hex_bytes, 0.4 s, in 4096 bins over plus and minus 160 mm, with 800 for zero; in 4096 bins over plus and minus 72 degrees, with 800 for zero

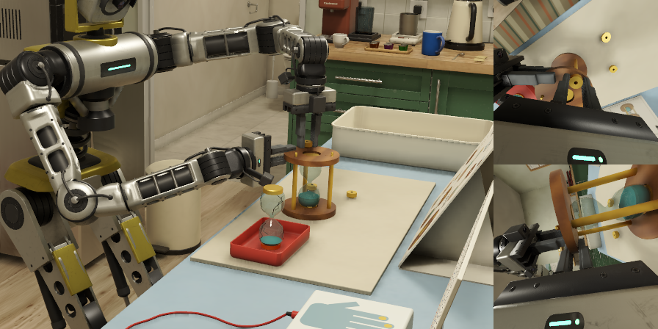R 111 512 1775, 79 0 62, 0 100 0, 12. L 153 492 1801, 0 100 0, 90 0 43, 24. Base. Camera 1451, 1 29 96, 100 -3 0

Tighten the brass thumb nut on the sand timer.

800800800800800800FFB803805802800800810A59800800800
